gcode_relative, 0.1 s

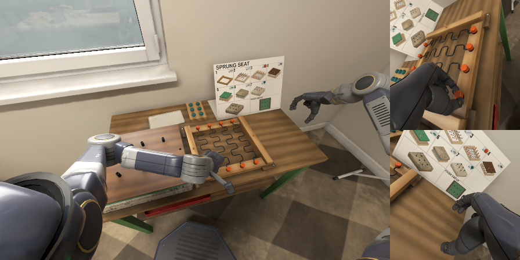R 654 -354 171, 0 0 -100, 90 43 0, 72, tips 15 3 125, 23 90 126, 6 91 126, -10 40 66, -21 39 60. L 369 -15 45, 0 -1 -100, -90 44 0, 4, tips 15 -33 125, 16 -61 126, 6 -44 74, -10 -40 65, -21 -39 59. Base. Head 11 50. Camera 110 14 610, 63 13 -77, 19 -98 0

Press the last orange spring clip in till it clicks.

T1 G91 G1 X0.0 Y0.0 Z0.0 A0.0 B0.0 C0.0 S72.7
T2 G91 G1 X0.0 Y0.1 Z0.6 A0.0 B0.0 C0.0 S0.0
